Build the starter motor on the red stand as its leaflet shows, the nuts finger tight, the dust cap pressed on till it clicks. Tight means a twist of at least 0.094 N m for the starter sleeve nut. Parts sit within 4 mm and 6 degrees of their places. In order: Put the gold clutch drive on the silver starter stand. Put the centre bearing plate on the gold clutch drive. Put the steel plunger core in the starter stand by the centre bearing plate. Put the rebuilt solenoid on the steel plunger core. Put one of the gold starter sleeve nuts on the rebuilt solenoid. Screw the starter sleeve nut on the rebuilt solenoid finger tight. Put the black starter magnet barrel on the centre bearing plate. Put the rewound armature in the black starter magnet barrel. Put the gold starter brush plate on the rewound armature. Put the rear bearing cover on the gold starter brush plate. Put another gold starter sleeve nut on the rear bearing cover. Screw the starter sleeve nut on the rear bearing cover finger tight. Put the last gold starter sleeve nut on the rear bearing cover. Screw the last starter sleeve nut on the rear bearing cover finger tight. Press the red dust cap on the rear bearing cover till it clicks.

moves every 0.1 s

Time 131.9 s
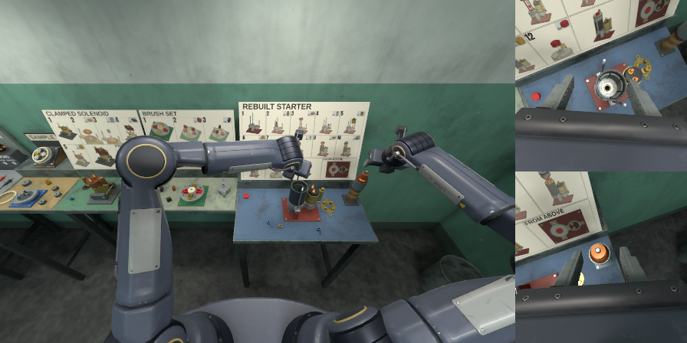C546 R616629382515582555596500473052e626581272 L537626373528582551588500452076e452562315 E500545

R496514510 L442487493500492500500
R500508500 L440494492500491500500
L438497493500491501500
R499500499 L439499494500491501500
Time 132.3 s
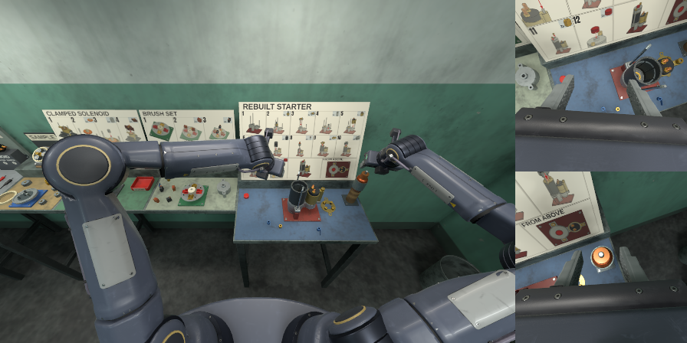C546 R616632383516582555596500473052e626584275 L513623371521582554593500463076e436554305 E500545

L438501494499491500500
L440501493499491500500
L440501493500491500500
L439501493500490500500
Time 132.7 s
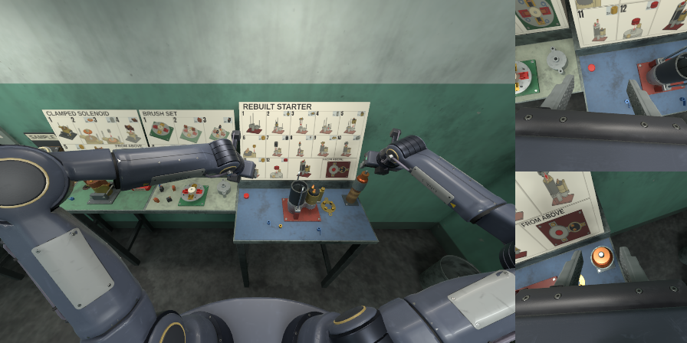C546 R616632383516582555596500473052e627584275 L489624368515582556597500475076e424549291 E500545

L438501493500490500500e479492467
L440501493500491500500
L441501493500491501500
L440500493500491501500
